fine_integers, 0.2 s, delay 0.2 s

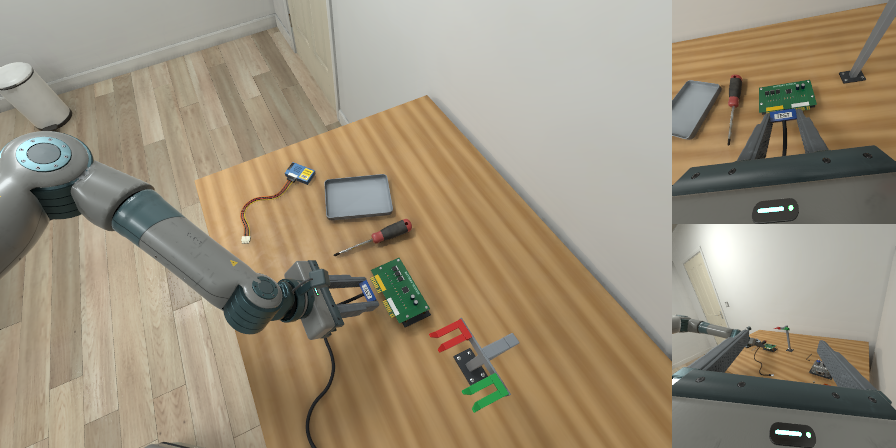R 521 -50 417, 38 92 -7, 88 -38 -28, 128. L 557 670 79, 59 40 -70, 56 -83 -1, 45. Camera 592 432 748, -16 50 -85, 98 18 -8
52149,-4992,41710,-16266,-7801,-12437,12800,55718,67012,7884,-25871,-7797,-10801,4451

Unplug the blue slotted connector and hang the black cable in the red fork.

52158,-4982,41706,-16258,-7800,-12446,12800,57888,63130,13306,-22904,-6923,-14990,3450
